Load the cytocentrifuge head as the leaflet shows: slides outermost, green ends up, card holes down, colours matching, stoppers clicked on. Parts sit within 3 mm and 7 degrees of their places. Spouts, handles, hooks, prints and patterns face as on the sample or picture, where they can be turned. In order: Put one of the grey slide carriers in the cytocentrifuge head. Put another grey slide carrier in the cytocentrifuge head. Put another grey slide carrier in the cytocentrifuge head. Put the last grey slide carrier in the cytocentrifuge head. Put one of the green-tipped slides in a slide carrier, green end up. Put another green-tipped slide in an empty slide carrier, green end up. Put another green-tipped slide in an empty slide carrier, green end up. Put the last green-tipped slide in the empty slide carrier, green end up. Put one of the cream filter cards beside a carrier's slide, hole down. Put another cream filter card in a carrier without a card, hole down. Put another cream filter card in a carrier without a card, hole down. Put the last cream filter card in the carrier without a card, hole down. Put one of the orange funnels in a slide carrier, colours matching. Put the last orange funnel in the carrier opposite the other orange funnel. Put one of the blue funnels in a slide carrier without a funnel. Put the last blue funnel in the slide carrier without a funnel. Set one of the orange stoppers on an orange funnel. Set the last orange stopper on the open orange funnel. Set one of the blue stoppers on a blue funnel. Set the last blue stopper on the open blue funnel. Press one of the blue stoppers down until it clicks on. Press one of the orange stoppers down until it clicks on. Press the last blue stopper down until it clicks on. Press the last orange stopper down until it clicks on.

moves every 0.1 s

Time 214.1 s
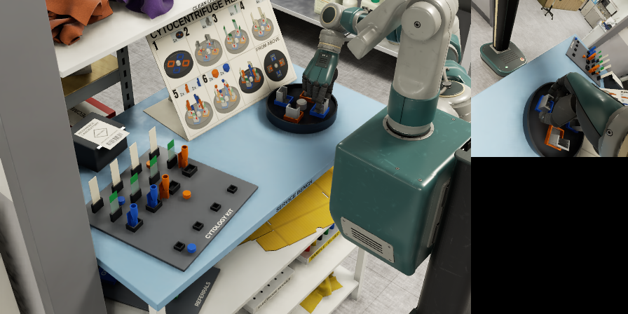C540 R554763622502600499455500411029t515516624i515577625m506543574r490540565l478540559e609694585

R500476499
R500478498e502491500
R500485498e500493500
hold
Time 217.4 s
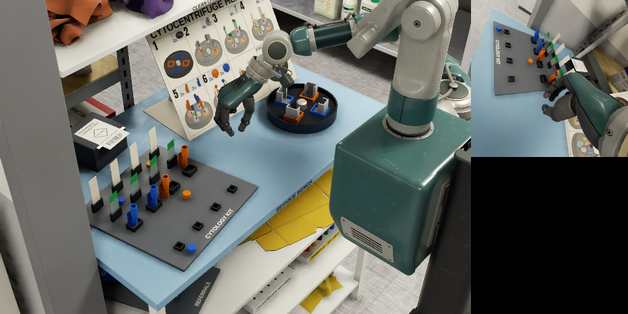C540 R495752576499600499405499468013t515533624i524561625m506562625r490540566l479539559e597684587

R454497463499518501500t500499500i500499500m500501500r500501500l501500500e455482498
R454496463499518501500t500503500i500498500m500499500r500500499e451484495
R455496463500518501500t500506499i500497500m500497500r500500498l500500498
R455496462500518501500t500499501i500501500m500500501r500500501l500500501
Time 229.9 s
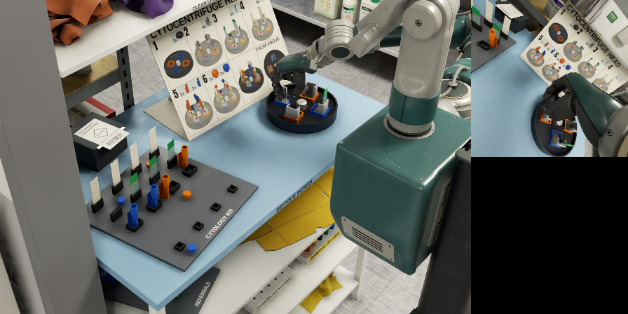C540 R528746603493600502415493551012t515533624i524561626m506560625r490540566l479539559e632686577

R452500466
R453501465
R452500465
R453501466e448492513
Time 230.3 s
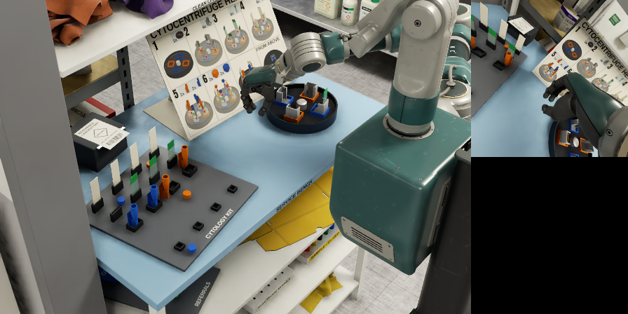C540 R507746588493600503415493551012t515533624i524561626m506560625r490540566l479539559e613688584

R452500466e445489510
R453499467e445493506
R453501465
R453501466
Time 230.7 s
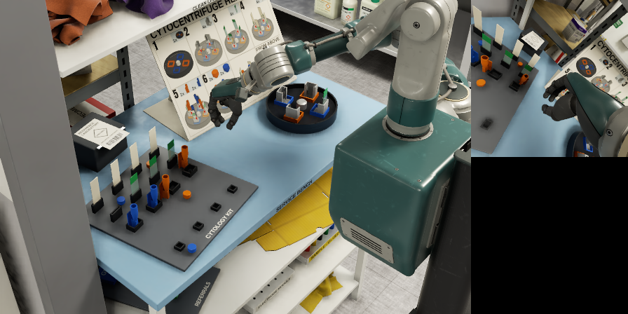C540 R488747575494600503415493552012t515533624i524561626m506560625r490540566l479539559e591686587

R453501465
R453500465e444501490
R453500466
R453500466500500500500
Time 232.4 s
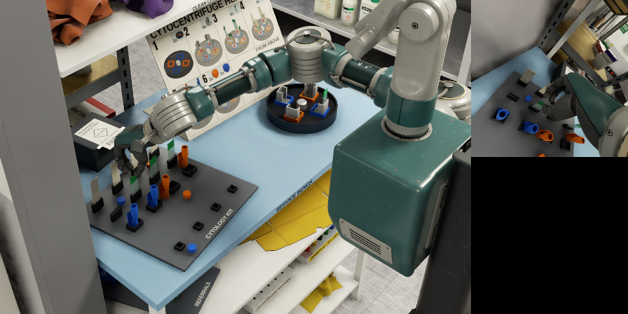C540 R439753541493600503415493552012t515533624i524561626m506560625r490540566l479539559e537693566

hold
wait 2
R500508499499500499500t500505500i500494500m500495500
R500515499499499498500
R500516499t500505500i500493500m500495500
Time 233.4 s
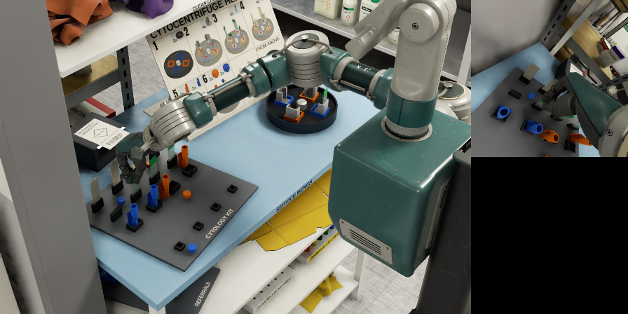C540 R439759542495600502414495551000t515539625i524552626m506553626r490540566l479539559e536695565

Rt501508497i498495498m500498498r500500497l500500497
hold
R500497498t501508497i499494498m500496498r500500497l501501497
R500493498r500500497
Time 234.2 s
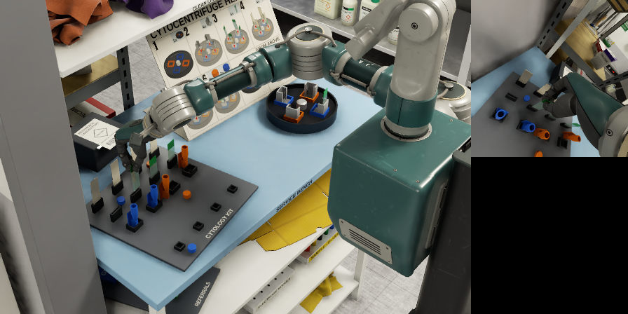C540 R441749543495600501416495555000t515540624i524551626m506553625r490540559l479541554e537691566

R534484525498516502500
R541490530498518502500t501508498r500501499l500501499
R543493531497519502500
R544495531497519502500e535500520
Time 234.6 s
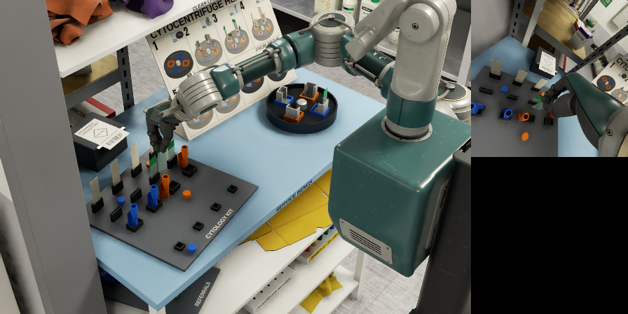C540 R457745555491600499433495574000t515540624i524551626m506553625r490541558l478541552e550688575

R544496531498520503500m500496498r499501499e535498518
R544497530499520503500e535498516
R544497530499519502500e535500514
R543495531498519503500e538500513
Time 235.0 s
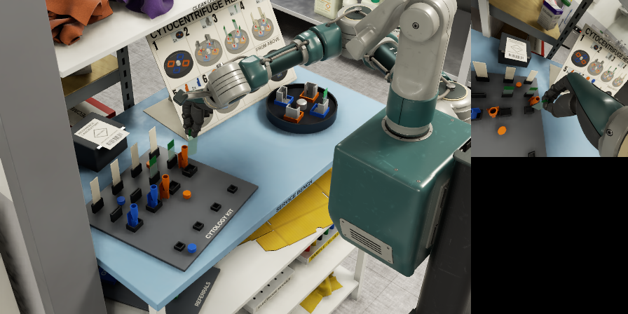C540 R474744568487599500455494589000t515540625i524551626m507553625r490542557l478542552e564688582

R543496531498519503500e538500511
R544497531499519503500e538500509
R544496530500519503500
R544496530500520503500
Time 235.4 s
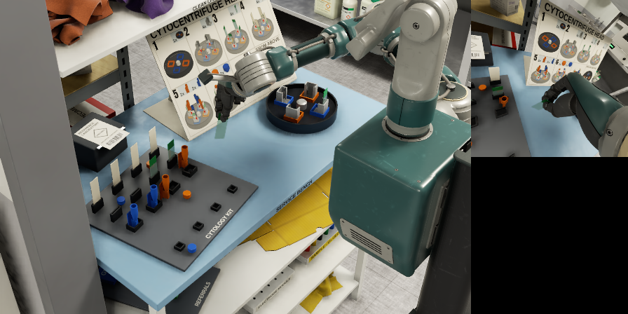C540 R492742581481598502481494598000t515540625i524551626m507553625r490542557l478542552e580688586

R544496530500520503500
R544497530500519503500e539500502
R543496530500519503500e537499500
R543496530500519503500e538497499
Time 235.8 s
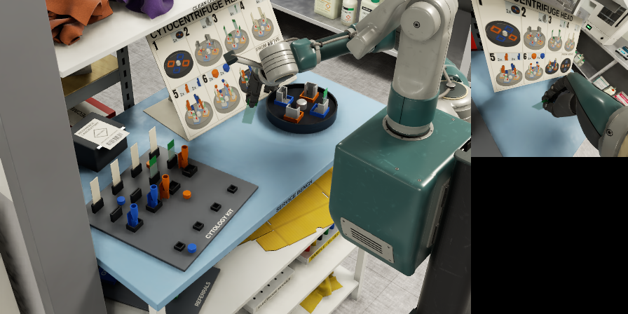C540 R509741593478597507508494600000t515540625i524551626m507553625r490542557l478542552e596688587

R543496530501520504500e536500497
R544497530501520504500e537499496
R544498529501519503500
R542499529501518503500
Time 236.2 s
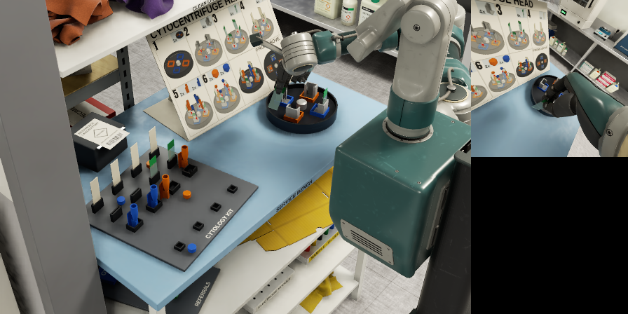C540 R526740606476596514534495594000t515540625i524551626m507553625r490542557l478542552e610688585

R536502525502516502500
R527506518502513502500
R516508510501508501500
R507507504
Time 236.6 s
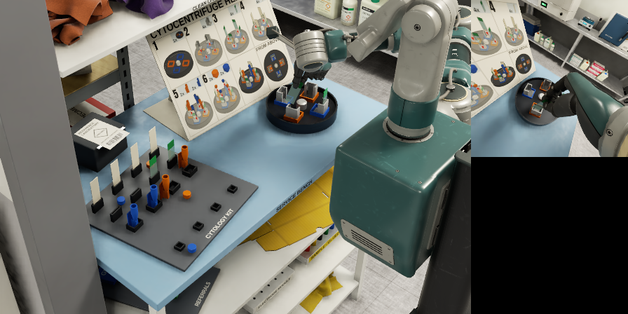C540 R536742613476595520549495587000t515540625i524551626m507553625r490542557l478542552e617689583

R502506500i499496499
R500504498
R500502498
hold
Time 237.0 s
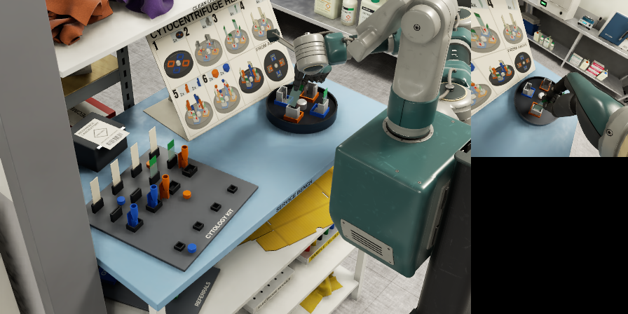C540 R536744613476595519549495587000t515540625i524551626m507553625r490542557l478542552e618690583

hold
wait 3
R500500499501503501500
R500501499501508502500
R500503498500509502500
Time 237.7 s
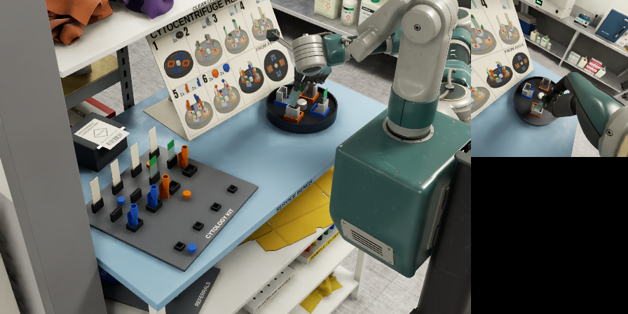C540 R536745614476594522554495584000t515540625i524551626m507553625r490542557l478542552e617690583

R501505498
R501505497500501500500e499498500
R501503496
R500500495
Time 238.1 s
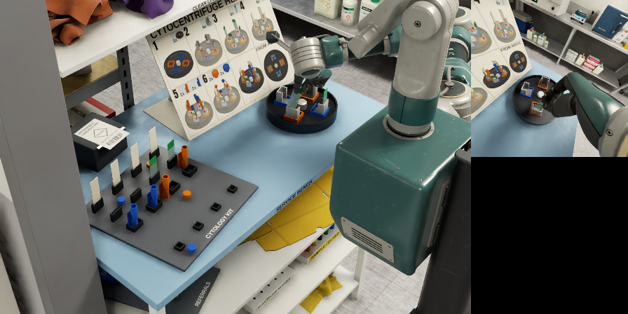C540 R537746613476594522556495582000t515540625i524551626m507553625r490542557l478542552e615690584

R501500496500500499500
R501500498499500497500t502509497
R500500499497500495500
R498501500496500494500
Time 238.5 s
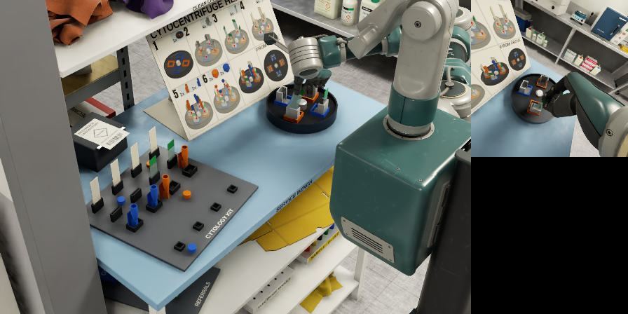C540 R537747613480596520556495583000t516540624i524552626m507553625r490542557l478542552e614690584

R496501501496500494500
R495502502497500494500
R495503502497500494500
R495503501497500494500
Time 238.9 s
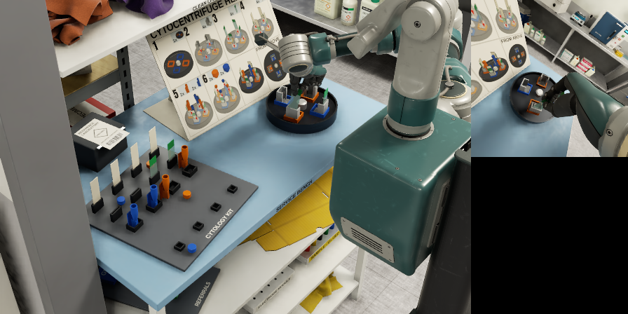C540 R535748614488598515556494583000t516540624i524552626m507553625r490542557l478542552e609690585

R495504501497500494500
R495504501497500493500
R496504501497500494500
R496504500497500495500
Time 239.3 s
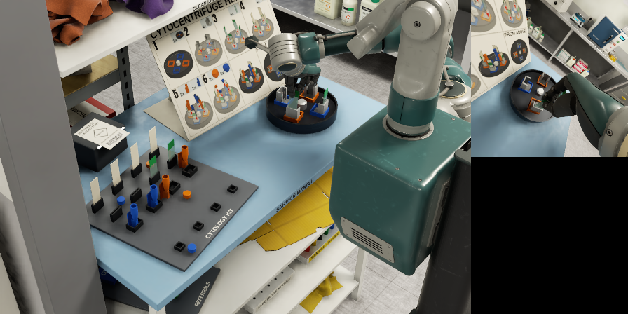C540 R534750615497599511555493583000t516540624i524552626m507553625r490542557l478542552e604690586

R498505500498500496500
R498505500498500496500
R499505499
R500505499
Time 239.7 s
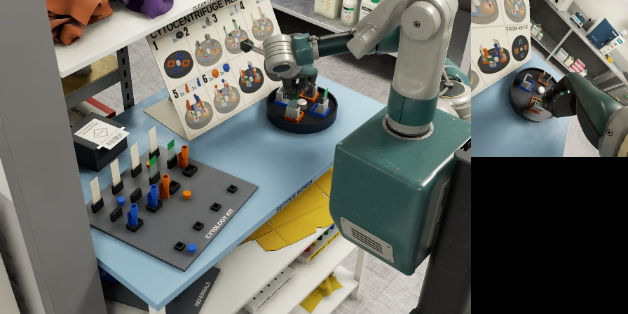C540 R533752615501600508555493583000t516540624i524552626m507553625r490542557l478542552e600691586

R500506498
R500505499
R500505499
hold
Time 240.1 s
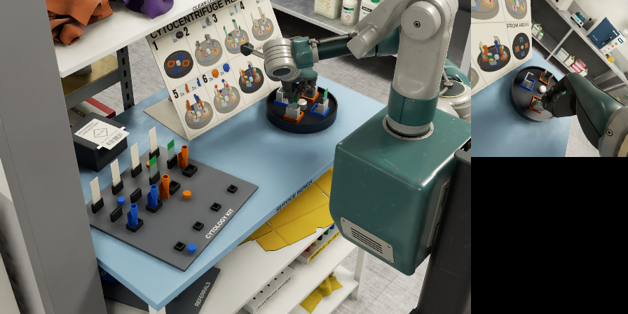C540 R533755615501600508555493583000t516540624i524552626m507553625r490542557l478542552e600692586

hold
Rt502508498
Rt501503499i499498499m500498499
Rt500499500i500501500m500501500
hold
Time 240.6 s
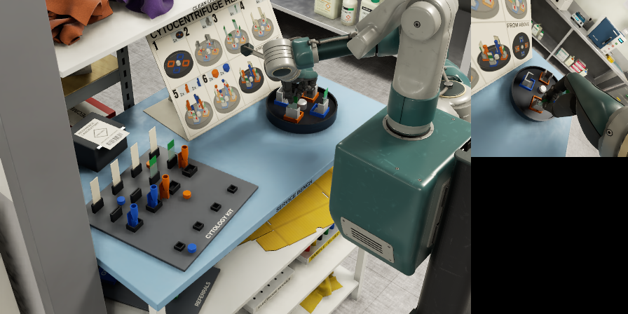C540 R533755615501600508555493583000t516539625i524552626m507553625r490542557l478542552e600692586

Rt500499500i500502500m500502500
Rt500498500i500502500m500502500
Rt500496500i500504500m500504500
Rt500495500i499508500m500505500r500499504l500499502
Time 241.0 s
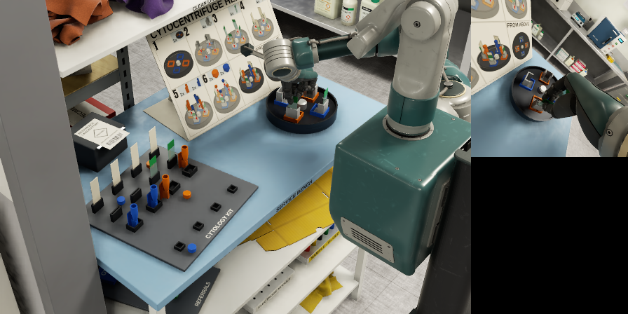C540 R533755615501600508555493583004t515537625i524555626m507556625r490542557l478542552e600692586

Rl501498505
Ri500504500
Rr500500502l500500503
R500498498r500500502l500500502
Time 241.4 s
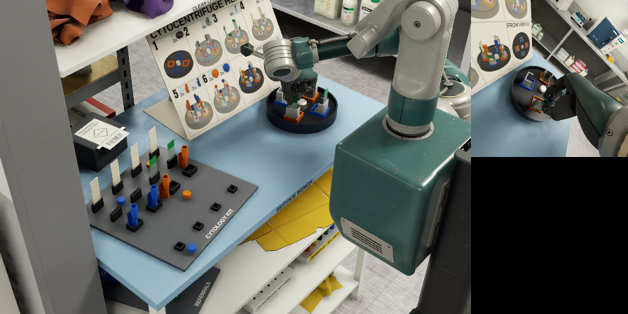C540 R533755615501600508555493583012t515533625i524561626m507560625r490541562l479540557e600692586

R500496498i500499499r500500502
R500488498r500500502
R500478498r500500502l501500501e501489501
R491475493500495500500
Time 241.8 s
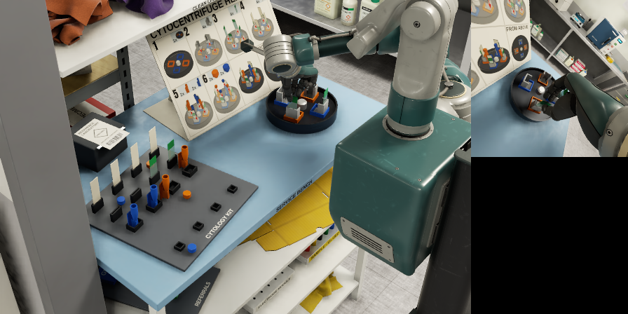C540 R533751615501600508555492583012t515533625i524560625m507560625r490541564l479540559e601690586

R480481485500488500500
R469489478500483499500r500499501
R464496474500481499500
R462498473500480499500
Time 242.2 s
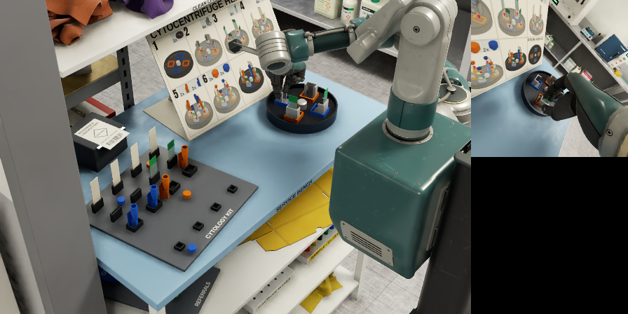C540 R523746608500600508537492593012t515533625i524560625m507560625r490540566l479540559e595688587

R462500472500479500500
R462500472500479500500e478499499
R462500472500480500500e479498499
R462500473500480500500e477498498
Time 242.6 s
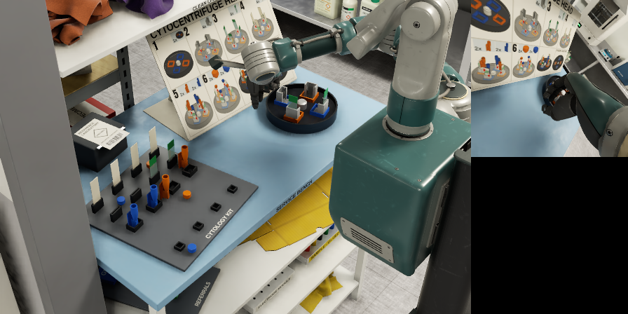C540 R507745597499600508509492599012t515533625i524560625m507560625r490540566l479540559e586688587

R462502473500480500500e479500498
R462500473500479500500
R462501472500479500500
R463501473499480500500
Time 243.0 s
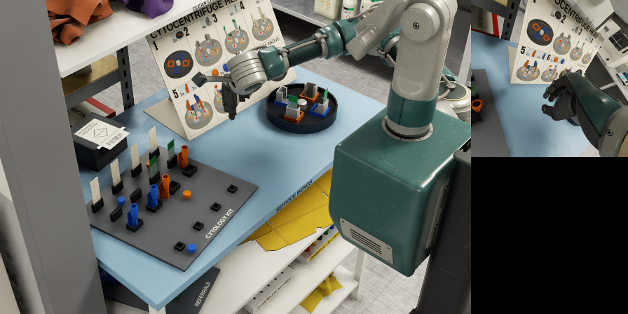C540 R492746587497600507481492598012t515533625i524560625m507560625r490540566l479540559e577688585

R463501473499480500500e478499495
R463500473500480500500
R462500473500479501500
R462502473500480501500
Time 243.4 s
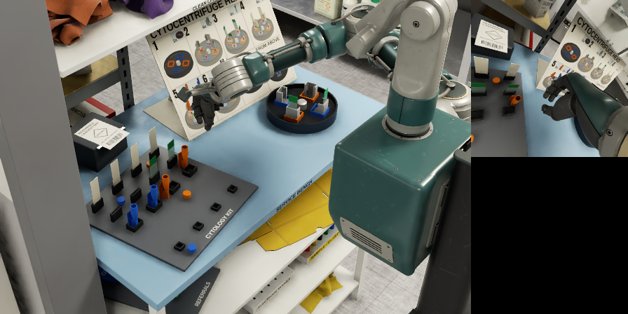C540 R477747576496600506454493589012t515533625i524560625m507560625r490540566l479540559e567688583

R462501473500480500500e477500492
R462501472500480500500
R463501473500480500500
R464503474500480501500
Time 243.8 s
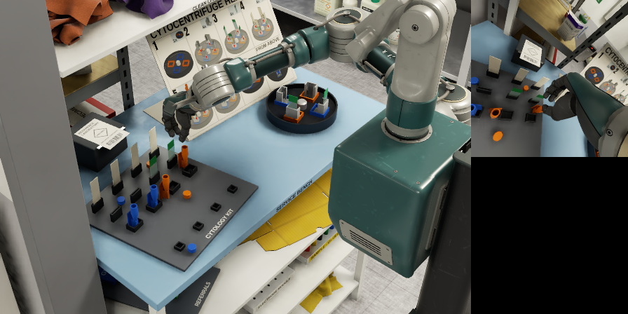C540 R461748566495600504431494572012t515533625i524560625m507560625r490540566l479540559e557689579

R465505475500480501500e479505489
R471507479500483501500e482504490
R479508484500488501500e486503492
R489510490500493500500e492505495
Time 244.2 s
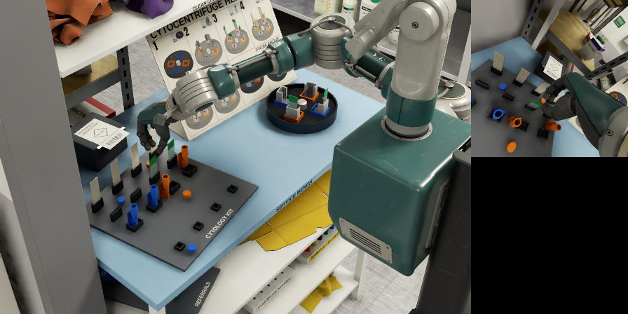C540 R449750558494600502416493555012t515533625i524560625m507560625r490540566l479540559e550690575

R496508496e498507498
R499505498e500506499
R500504499e499504499
hold
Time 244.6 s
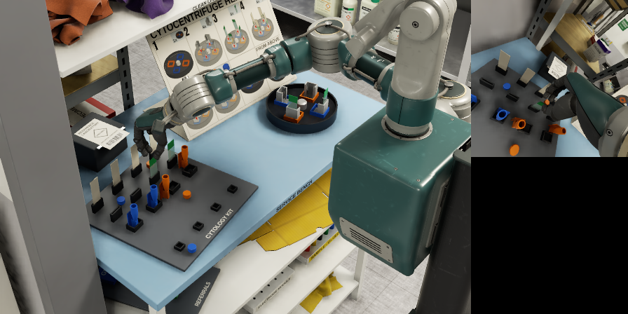C540 R448753557494600502415494552012t515533625i524560625m507560625r490540566l479540559e549692575

hold
hold
R500508499499500499500t500505500i500497500m500496500
R499516500t500506500i500496500m500495500
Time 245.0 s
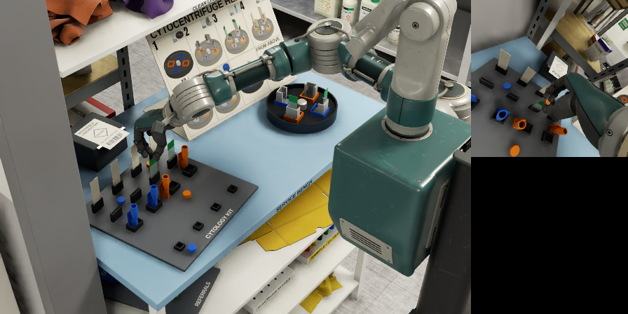C540 R448755557495600501415495552008t515535625i524559625m507558625r490540566l479540559e549693574

R499518499499499499500t500506500i500496500m500495500
R500512499t500506500i500496500m500495500
Rt500505500i500496500m500495500
Rt500502499i500495500m500498499
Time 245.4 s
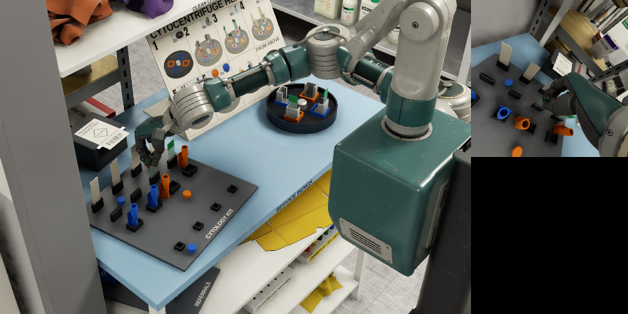C540 R448759557495600501415495552000t515540625i524554626m507553626r490540566l479540559e548696574

Rt500504499i499500500m499498499
R500501499t500509497i499498499m499497498r500501498l500500499
Rr500500497l500500497
Rt501509497i499497499m500495498r500500497
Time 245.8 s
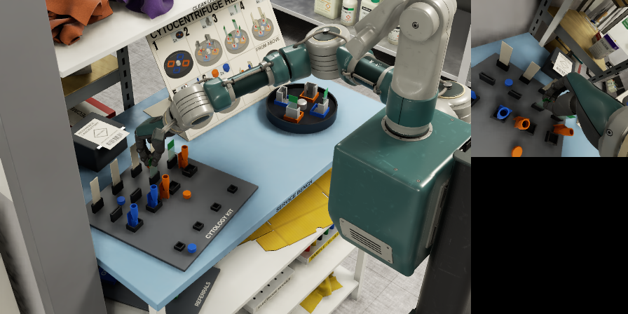C540 R448760557495600501415495552000t515541625i524554626m506554626r490540564l479540557e548696574

R500499499r500500497l501500498
R500495499r500500497l501501498
R500489499l500501498
R500478498r500500497l500500498
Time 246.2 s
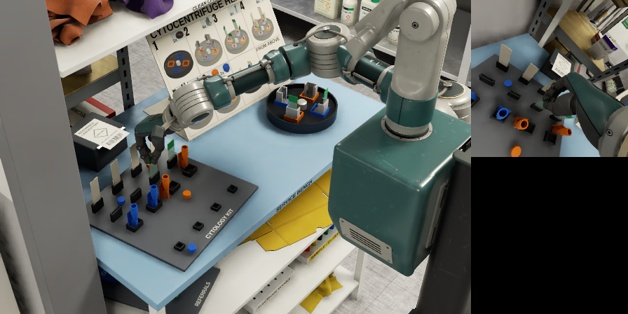C540 R448757557495600501415495552000t515541625i523554626m507553626r490540560l479541555e549695574

R501468499r500501498l500500498e502481503
R507460505499500500500e509476507
R515458514498500501500
R526465526497500502500t500508497r500501499l500501499
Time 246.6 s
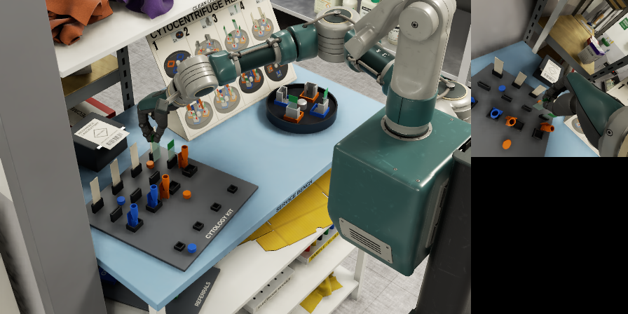C540 R452742561494600499415495552000t515541625i523554626m507553626r490541559l479540553e553687577

R534476534497499502500
R540486540497499502500
R541493541497499502500
R542498541496499502500e551500513
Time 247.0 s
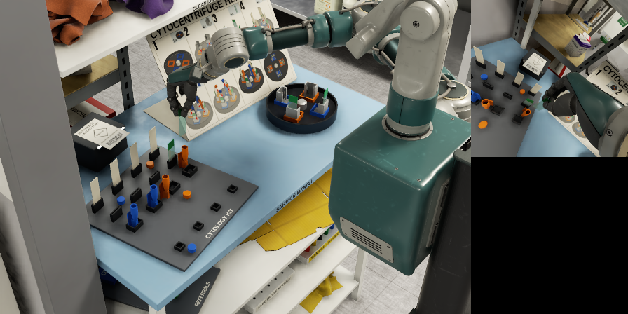C540 R467737577491599495414495551000t515541625i523554626m507553626r490542558l478541552e572686584

R541500541496499502500e550499509
R541500541497499502500e549500506
R541501541497499502500e546503503
R542501541496499502500e545505500
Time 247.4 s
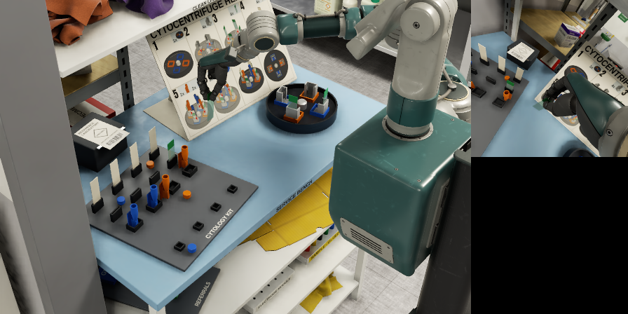C540 R484737594488599489414495550000t515541625i523554626m507553626r490542558l478541552e592686587

R542501542496499502500e542504498
R542501542497499502500e536504497
R541501541497499502500e534503495
R541501541497499502500
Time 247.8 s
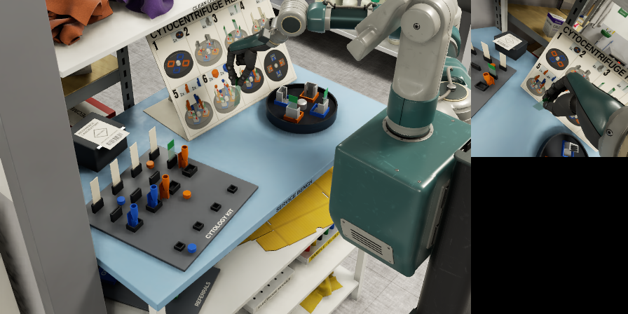C540 R500738611485598484413495549000t515541625i523554626m507553626r490542558l478541552e607687586

R541500541497499502500
R542502541496499502500
R542502540496499502500
R541504539497499502500
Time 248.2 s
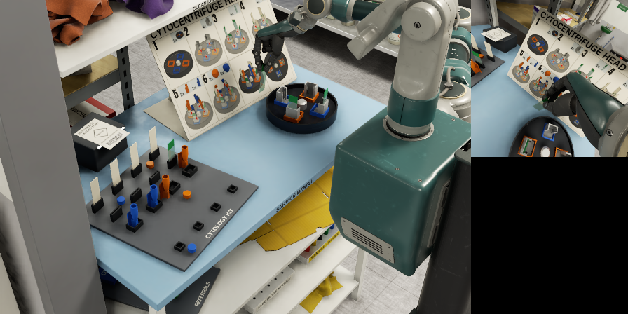C540 R517738627482596478413495548000t515541625i523554626m507553626r490542558l478541552e616690584

R538505537497499502500
R530508529
R521510520499500501500e496503502
R510509509
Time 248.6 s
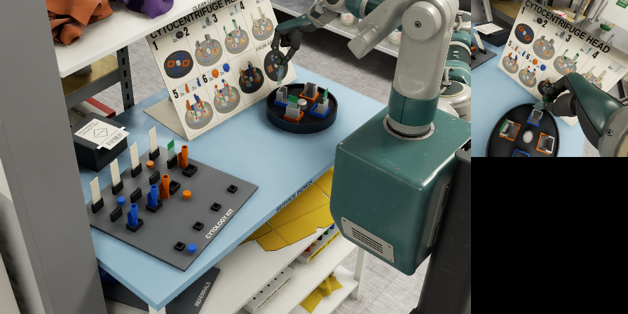C540 R528742639480595475413494548000t515541625i523554626m507553626r490542558l478541552e618692583

R504507502500500500500
R500505498
R500503498
hold
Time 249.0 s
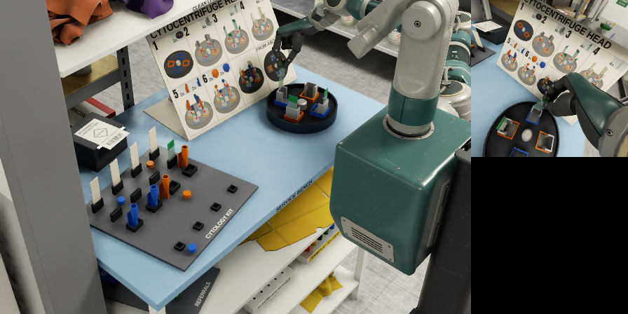C540 R528744639480595475412494548000t515541625i523554626m507553626r490542558l478541552e617692583

hold
R500499498
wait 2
R500500498501497501500
R501502498502493504500
R501505498502492504500t500507498i500496498r500501499
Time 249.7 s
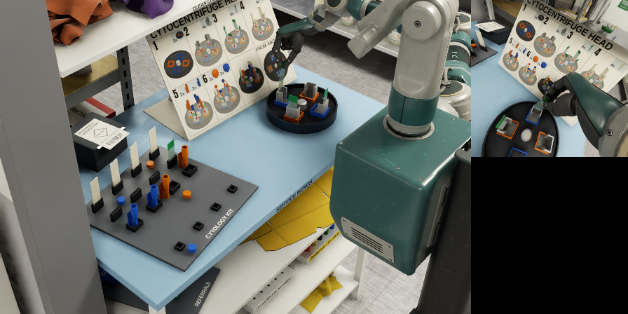C540 R528745639479595476411492544000t515541625i523554626m507553626r490542558l478541552e617693583

R501506499
R499504499
R498501500
R499500501501500500500
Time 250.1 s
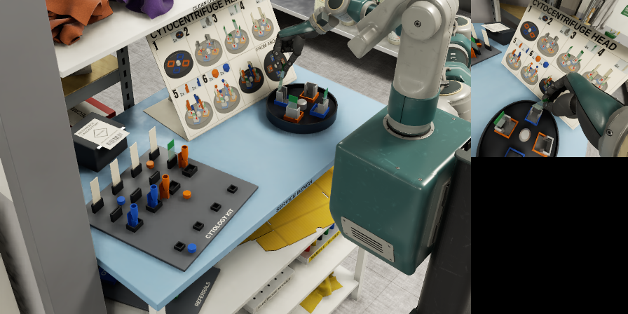C540 R528747639479595475409490541000t515541625i524554625m507553626r490542557l478541552e616694583

R500500502502500500500
R501500501503500499500
R501500498505500498500
R500500495506500497500
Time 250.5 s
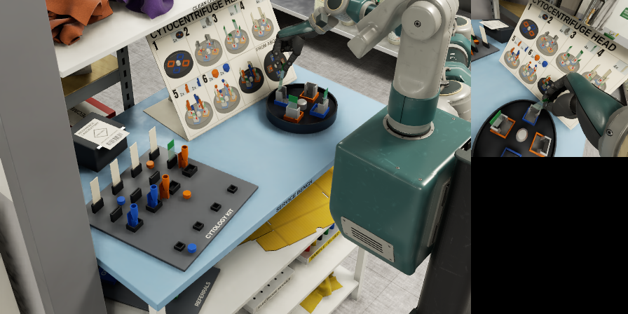C540 R528747640480596479409490540000t515541625i524554625m507553626r490542557l478541552e616694583

R498501493507500497500
R497502493507500496500
R498503493507500496500
R498503493506500497500
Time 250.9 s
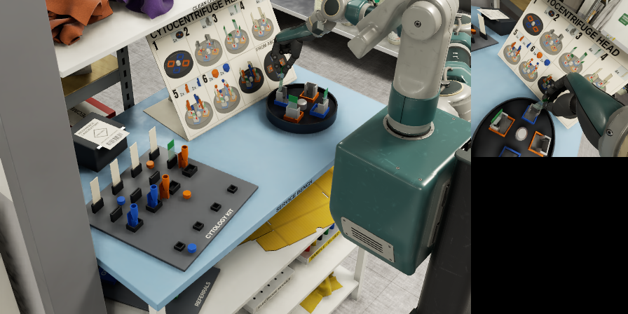C540 R527748639485598488408490539000t515541625i524554625m507553626r490542557l478541552e618693582

R498504493506500497500
R497504494506500497500
R497504494506500497500
R498504495506500497500
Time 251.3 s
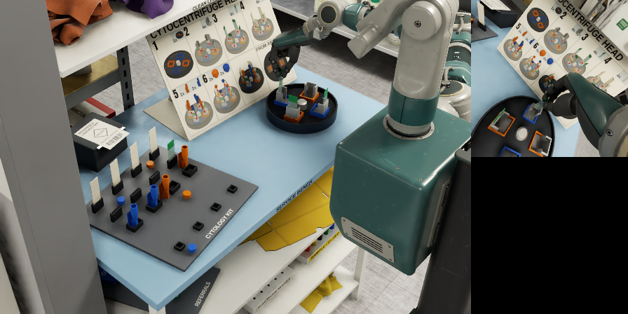C540 R526750637489599496408491538000t515541625i524554625m507553626r490542557l478541552e620693582

R499504495505500498500
R499504496504500499500
R500505497502500499500
R500506498
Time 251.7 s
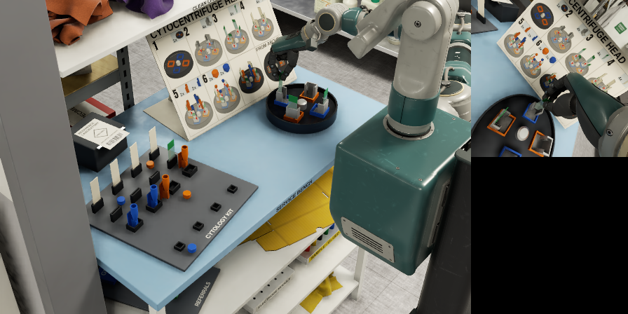C540 R526752636491600502408491538000t515541625i524554625m507553626r490542557l478541552e620693582

R500506498
R500506498
R500504498
hold
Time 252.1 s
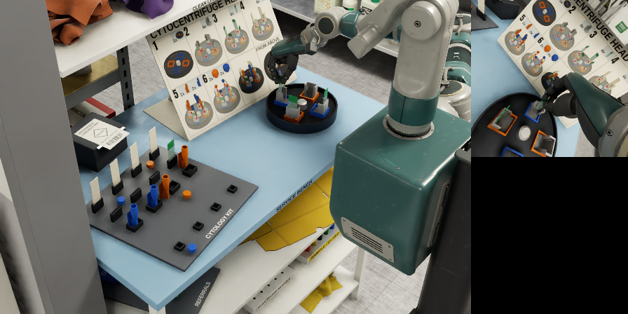C540 R526755636491600502408491538000t515541625i524554625m507553626r490542557l478541552e620693582

hold
hold
Rt500504499i499498500m500498499
Rt500501500i500499500m500499500
Rt500499500i500501500m500501500
